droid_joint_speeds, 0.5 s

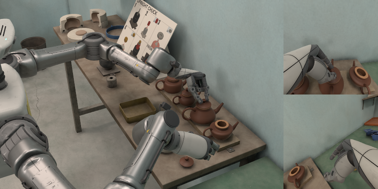R joints 33 95 -19 122 -126 63 -58, 602 -386 999, 61 41 -68, 57 -82 1, 27, tips 14 20 134, 16 81 136, 7 47 80, -11 43 71. L joints 83 30 -72 90 45 -56 110, 765 -127 963, 11 -61 -79, -99 -14 -2, 5, tips 16 -35 135, 17 -64 136, 7 -48 72, -11 -46 64. Torso joints 581. Base. Camera 81 -1075 1766, 34 76 -56, 91 -42 -3

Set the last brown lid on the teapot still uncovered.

[-0.27, 0.15, -0.18, -0.15, 0.42, -0.93, -0.83, 0.78, 0.000, 0.000, -0.001, 0.001, -0.009, -0.001, 0.000, 0.000, 0.000, 0.000, 0.000, 0.000, 0.06, 0.10, 0.04, 0.12, 0.09, -0.07, 0.00, 0.84, -0.003, 0.016, -0.001, -0.002, -0.018, -0.002, -0.001, 0.003, 0.011, 0.000, 0.003, 0.011, -0.006, 0.000, 0.000, 0.000]
